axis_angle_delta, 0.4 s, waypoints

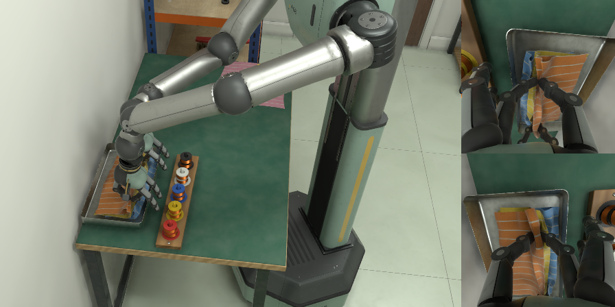R 604 -47 56, -5 -19 -98, -92 40 -3, 0, tips 0 -13 145, 23 78 145, 0 4 148, -23 78 145. L 666 101 56, 6 -11 -99, 91 -41 10, 0, tips 0 9 146, 23 -80 144, 0 -7 148, -23 -80 144. Base. Camera 769 1154 1294, -25 -66 -71, -95 32 4

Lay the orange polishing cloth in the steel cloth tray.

right position: -0.5 0.2 0.4; rotation: 0.95 -0.32 0.03 0.2; gripper: 2.4; thumb: 0.0 -1.0 0.0; index: 0.0 1.9 -1.2; middle: 0.0 1.8 -0.2; ring: 0.0 2.3 -1.5
left position: -0.2 0.1 0.7; gripper: 2.5; thumb: 0.0 1.4 -0.1; index: 0.0 -2.2 -1.4; middle: 0.0 -1.5 -0.2; ring: 0.0 -2.0 -1.3
base: 0.0 0.0 0.0
